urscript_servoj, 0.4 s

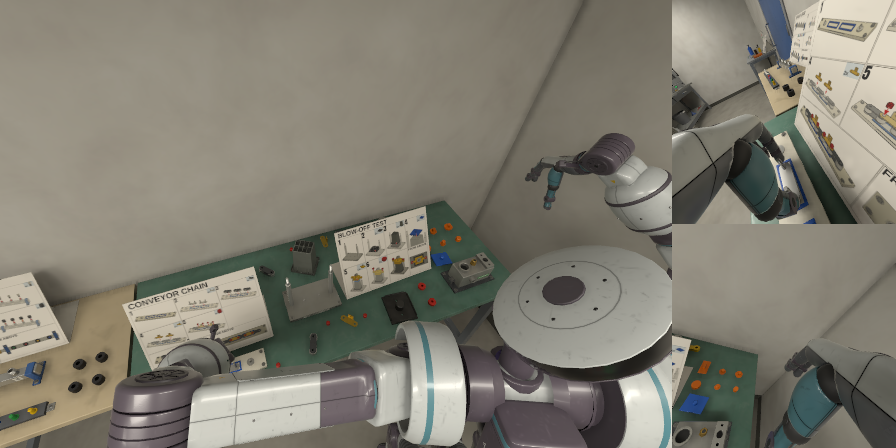R joints 109 57 -53 113 -107 100 -132, 667 -275 1340, 0 0 -100, 100 0 0, 119, tips 21 -14 152, 30 130 154, 6 130 155. L joints 56 123 -96 116 41 -46 149, 133 851 898, 14 6 -99, 39 -92 0, 34, tips 22 -21 153, 21 -96 155, 8 -56 78. Torso joints 495. Base. Camera -167 371 2012, 68 3 -73, 6 -100 1
servoj([1.9024, 0.9942, -0.9197, 1.9744, -1.8741, 1.7537, -2.3073]) # right
rq_move(0) # right
set_thumb([0.021, -0.014, 0.152]) # right
set_index([0.030, 0.130, 0.154]) # right
set_middle([0.006, 0.130, 0.155]) # right
servoj([0.9768, 2.1536, -1.6755, 2.0215, 0.7113, -0.8008, 2.6027]) # left
rq_move(182) # left
set_thumb([0.022, -0.021, 0.153]) # left
set_index([0.021, -0.096, 0.155]) # left
set_middle([0.008, -0.056, 0.078]) # left
set_torso([0.495])
set_base([0.000, 0.000, 0.0000])

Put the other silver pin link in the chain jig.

servoj([1.9019, 0.9934, -0.9204, 1.9736, -1.8748, 1.7535, -2.3074]) # right
servoj([1.1343, 2.1978, -1.8050, 2.0418, 0.5442, -0.7404, 2.7410]) # left
rq_move(215) # left
set_thumb([0.022, -0.031, 0.152]) # left
set_index([0.022, -0.086, 0.154]) # left
set_base([0.000, 0.000, 0.0002])
